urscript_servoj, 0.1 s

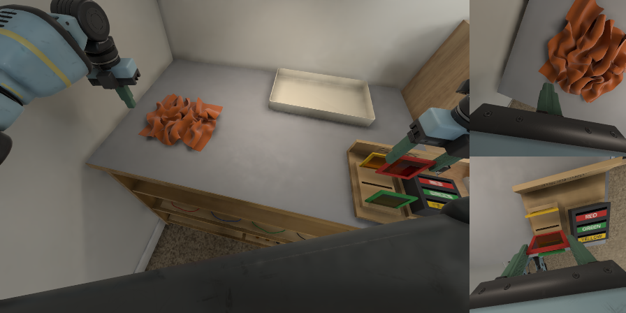R joints 44 108 -19 129 -78 77 -124, 340 -433 148, 1 0 -100, -40 -92 0, 75. L joints 114 18 -75 47 78 -97 18, 678 216 127, 0 0 -100, -15 -99 0, 0. Torso joints 386. Base. Head -10 55. Camera 193 -12 478, 56 -10 -82, -17 -98 0
servoj([0.7767, 1.8879, -0.3290, 2.2599, -1.3571, 1.3449, -2.1589]) # right
rq_move(81) # right
servoj([1.9957, 0.3197, -1.3028, 0.8125, 1.3548, -1.7003, 0.3209]) # left
rq_move(255) # left
set_torso([0.386])
set_base([0.000, 0.000, 0.0000])
set_head([-0.1735, 0.9614])

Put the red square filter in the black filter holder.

servoj([0.8840, 1.9592, -0.3956, 2.2038, -1.2666, 1.3707, -2.2753]) # right
rq_move(97) # right
servoj([1.9959, 0.3194, -1.3029, 0.8135, 1.3546, -1.7007, 0.3222]) # left
set_base([0.000, 0.000, -0.0003])
